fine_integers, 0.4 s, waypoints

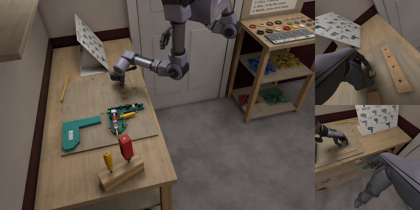R 222 -64 1049, -37 44 -82, 92 6 -39, 96, tips 15 -12 123, 26 105 124, 5 106 125, -16 106 122, -40 102 103. L 413 222 890, 1 -1 -100, -85 52 -2, 16, tips 15 -24 125, 22 -69 126, 5 -43 74, -11 -40 66, -27 -38 60. Base. Camera -431 1170 1846, 39 -62 -68, -87 -50 -4
22203,-6423,104915,-18226,-17605,-497,9600,1501,-1205,12306,2592,10543,12444,500,10634,12532,-1610,10619,12174,-3973,10203,10318,41337,22221,88993,-15344,27345,-312,1631,1496,-2449,12453,2239,-6853,12571,500,-4306,7412,-1131,-4014,6598,-2711,-3792,5950,0,0,0

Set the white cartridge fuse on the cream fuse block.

22202,-6425,104917,-18226,-17606,-496,9600,1499,-1201,12307,2592,10539,12445,500,10631,12533,-1610,10615,12175,-3972,10200,10320,41329,22212,88999,-15347,27345,-314,367,1499,-3361,12457,2109,-5942,12578,500,-4307,7422,-1137,-4016,6545,-2736,-3781,5887,-2,0,0
